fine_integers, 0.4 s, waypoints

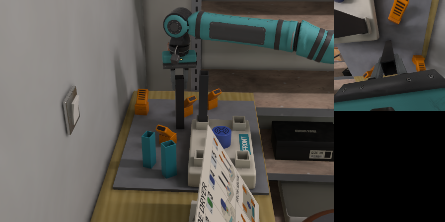R 655 -319 178, 0 0 -100, 100 -9 0, 29. Base. Camera 892 1083 873, -12 -86 -49, -99 15 -2
65493,-31890,17816,-23205,-21158,-52,2875,0,0,0

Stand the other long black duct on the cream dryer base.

66004,-28777,22027,-23199,-21153,-52,2375,4,-7,0
